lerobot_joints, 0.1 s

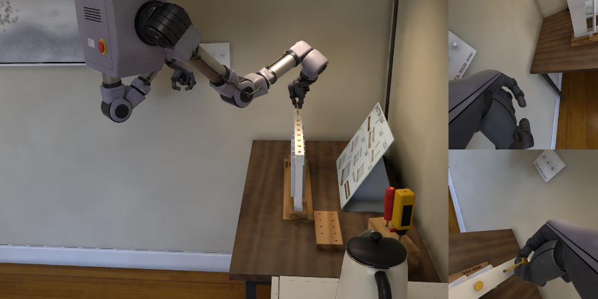R joints 42 -4 70 36 -92 -76, 642 -117 281, 20 6 -98, 13 99 9, 0, tips 15 39 124, 21 53 125, 5 44 65, -12 42 57, -28 40 52. L joints -3 2 139 0 -106 0, 370 286 306, -12 5 -99, -99 0 12, 9, tips 15 -29 108, 22 -63 109, 5 -43 74, -11 -40 66, -27 -37 60. Torso joints 673. Base. Camera -661 -1457 853, 54 76 -37, 81 -59 -3
{"right_j1.pos": 41.6, "right_j2.pos": -4.4, "right_j3.pos": 69.6, "right_j4.pos": 36.0, "right_j5.pos": -91.7, "right_j6.pos": -76.0, "right_grip.pos": 0, "right_thumb_x.pos": 15.0, "right_thumb_y.pos": 39.3, "right_thumb_z.pos": 124.3, "right_index_x.pos": 20.9, "right_index_y.pos": 52.7, "right_index_z.pos": 125.3, "right_middle_x.pos": 5.0, "right_middle_y.pos": 44.3, "right_middle_z.pos": 64.7, "right_ring_x.pos": -11.7, "right_ring_y.pos": 42.5, "right_ring_z.pos": 57.5, "right_little_x.pos": -27.7, "right_little_y.pos": 39.9, "right_little_z.pos": 52.2, "left_j1.pos": -2.7, "left_j2.pos": 2.4, "left_j3.pos": 138.6, "left_j4.pos": -0.3, "left_j5.pos": -106.0, "left_j6.pos": -0.5, "left_grip.pos": 9, "left_thumb_x.pos": 15.4, "left_thumb_y.pos": -29.3, "left_thumb_z.pos": 107.8, "left_index_x.pos": 22.4, "left_index_y.pos": -63.1, "left_index_z.pos": 109.3, "left_middle_x.pos": 5.0, "left_middle_y.pos": -43.3, "left_middle_z.pos": 73.8, "left_ring_x.pos": -11.3, "left_ring_y.pos": -40.1, "left_ring_z.pos": 66.0, "left_little_x.pos": -27.0, "left_little_y.pos": -37.4, "left_little_z.pos": 59.5, "t1.pos": 672.8, "forward.pos": 0.0, "left.pos": 0.0, "turn_left.pos": 0.0}

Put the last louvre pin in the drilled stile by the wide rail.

{"right_j1.pos": 41.8, "right_j2.pos": -4.5, "right_j3.pos": 68.7, "right_j4.pos": 35.9, "right_j5.pos": -91.1, "right_j6.pos": -76.4, "right_grip.pos": 1, "right_thumb_x.pos": 17.2, "right_thumb_y.pos": 46.6, "right_thumb_z.pos": 122.2, "right_index_x.pos": 20.0, "right_index_y.pos": 46.5, "right_index_z.pos": 123.3, "right_middle_x.pos": 5.0, "right_middle_y.pos": 44.4, "right_middle_z.pos": 64.6, "right_ring_x.pos": -11.5, "right_ring_y.pos": 42.0, "right_ring_z.pos": 57.9, "right_little_x.pos": -27.3, "right_little_y.pos": 39.5, "right_little_z.pos": 52.6, "left_j1.pos": -2.7, "left_j2.pos": 2.4, "left_j3.pos": 138.6, "left_j4.pos": -0.3, "left_j5.pos": -106.0, "left_j6.pos": -0.5, "left_grip.pos": 9, "left_thumb_x.pos": 15.4, "left_thumb_y.pos": -29.3, "left_thumb_z.pos": 107.8, "left_index_x.pos": 22.3, "left_index_y.pos": -63.2, "left_index_z.pos": 109.3, "left_middle_x.pos": 5.0, "left_middle_y.pos": -43.5, "left_middle_z.pos": 73.1, "left_ring_x.pos": -11.4, "left_ring_y.pos": -40.1, "left_ring_z.pos": 65.3, "left_little_x.pos": -27.3, "left_little_y.pos": -37.3, "left_little_z.pos": 58.9, "t1.pos": 672.9, "forward.pos": 0.2, "left.pos": -0.2, "turn_left.pos": 0.0}
